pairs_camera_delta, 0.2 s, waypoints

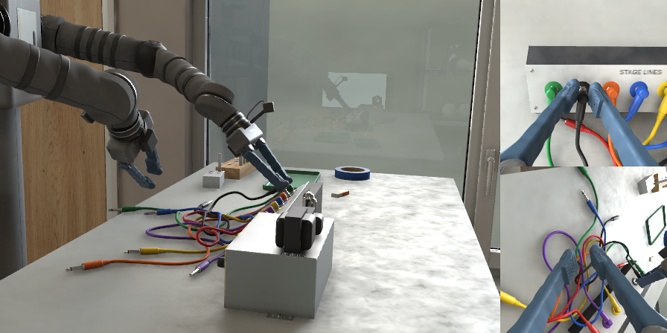R -205 18 1249, 13 55 82, 33 -81 49, 19. L 77 38 1430, 64 77 -5, -37 25 -90, 12. Camera 388, 2 -98 -18

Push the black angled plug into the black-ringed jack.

R: position x=+0 y=+0 z=+0 | L: position x=+1 y=+2 z=+0 rotation rx=+0.0 ry=+0.1 rz=-0.1 grip=-12
